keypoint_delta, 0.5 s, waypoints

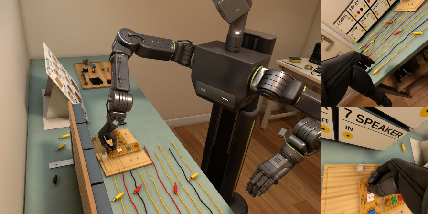R -135 632 804, 34 94 -8, -91 35 24, 3, tips 13 31 105, 19 46 104, 5 47 105, -8 34 55, -18 33 50. L 349 563 580, 0 100 0, 93 0 36, 81, tips 13 10 103, 18 -89 104, 3 -90 105, -11 -90 102, -24 -88 86. Base. Camera 679, 4 48 88, 100 -8 0

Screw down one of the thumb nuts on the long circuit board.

R498494493510498513492504509t500500500i503514504m501503502r500500501l500500501 L499501498500500501500500501 B500500500
